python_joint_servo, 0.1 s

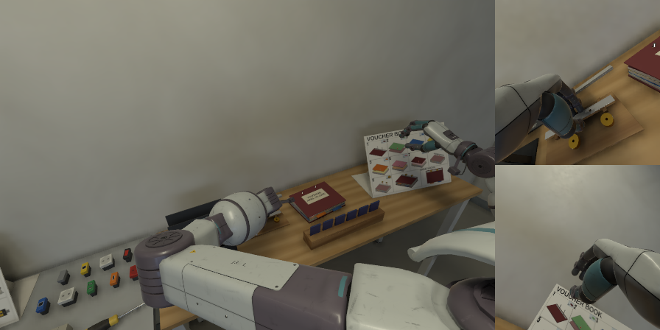R joints 17 26 8 126 29 -35 3, 694 -307 334, 81 14 -57, 56 9 82, 24, tips 21 36 154, 34 80 155, 9 80 155. L joints 81 53 -95 96 27 -53 79, 757 293 33, 8 3 -100, -98 -15 -8, 12, tips 22 -40 152, 34 -72 154, 9 -73 154. Torso joints 534. Base. Camera 10 429 822, 83 -11 -55, -20 -97 -10
right.servo_j([0.302, 0.450, 0.131, 2.195, 0.505, -0.613, 0.049])
right.gripper.move(0.024)
right.move_thumb(0.021, 0.036, 0.154)
right.move_index(0.034, 0.080, 0.155)
right.move_middle(0.009, 0.080, 0.155)
left.servo_j([1.410, 0.917, -1.650, 1.684, 0.474, -0.927, 1.384])
left.gripper.move(0.012)
left.move_thumb(0.022, -0.040, 0.152)
left.move_index(0.034, -0.072, 0.154)
left.move_middle(0.009, -0.073, 0.154)
torso.move(0.534)
base.move(0.000, 0.000, 0.000)

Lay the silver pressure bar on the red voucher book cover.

right.move_thumb(0.021, 0.035, 0.154)
right.move_index(0.034, 0.081, 0.155)
left.servo_j([1.413, 0.919, -1.648, 1.688, 0.476, -0.931, 1.382])
left.gripper.move(0.000)
left.move_thumb(0.024, -0.067, 0.142)
left.move_index(0.031, -0.058, 0.149)
left.move_middle(0.008, -0.059, 0.148)
